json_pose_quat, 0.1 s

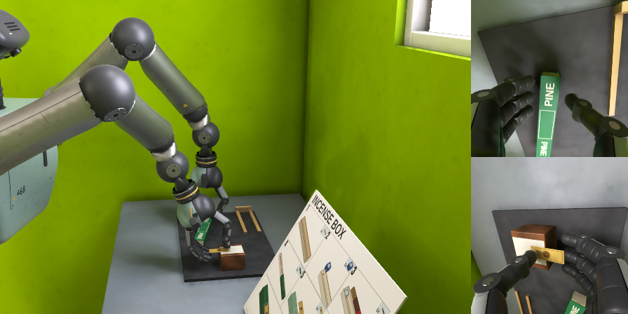R 530 107 60, 41 10 -91, -88 -23 -42, 33, tips 0 -26 145, 23 24 147, 0 25 147, -23 24 147. L 470 346 50, 0 2 -100, 100 1 0, 40, tips 0 30 145, 23 -28 146, 0 -28 147, -23 -28 147. Base. Camera 705 -1079 637, -10 95 -28, 99 11 0
{"right": {"position": [0.530, 0.107, 0.060], "rotation": [0.169, -0.773, 0.597, -0.132], "gripper": 0.033, "thumb": [0.000, -0.026, 0.145], "index": [0.023, 0.024, 0.147], "middle": [0.000, 0.025, 0.147], "ring": [-0.023, 0.024, 0.147]}, "left": {"position": [0.470, 0.346, 0.050], "rotation": [0.007, -0.703, -0.711, -0.005], "gripper": 0.040, "thumb": [0.000, 0.030, 0.145], "index": [0.023, -0.028, 0.146], "middle": [0.000, -0.028, 0.147], "ring": [-0.023, -0.028, 0.147]}, "base": [0.000, 0.000, 0.000]}

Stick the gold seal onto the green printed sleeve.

{"right": {"position": [0.529, 0.107, 0.060], "gripper": 0.031, "thumb": [0.000, -0.024, 0.145], "index": [0.023, 0.022, 0.147], "middle": [0.000, 0.023, 0.147], "ring": [-0.023, 0.022, 0.147]}, "left": {"position": [0.471, 0.349, 0.053], "rotation": [0.007, -0.709, -0.705, -0.004], "middle": [0.000, -0.028, 0.146], "ring": [-0.023, -0.028, 0.146]}}
